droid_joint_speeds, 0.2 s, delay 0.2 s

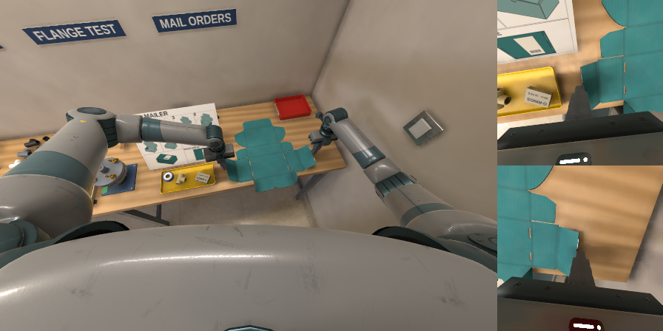R joints 31 33 -37 80 43 -90 12, 606 -348 59, 0 -1 -100, 21 -98 1, 0. L joints 64 31 -106 101 60 -65 91, 500 132 63, 0 -3 -100, 21 -98 3, 0. Torso joints 926. Base. Head 1 63. Camera 119 0 831, 46 1 -89, 2 -100 0

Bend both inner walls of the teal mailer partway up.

[-0.03, 0.00, 0.20, -0.15, 0.44, 0.06, -0.29, 1.00, -0.14, 0.32, 0.18, 0.14, 0.03, 0.61, -0.27, 1.00, 0.001, 0.000, 0.000, 0.00, 0.00, 0.00]
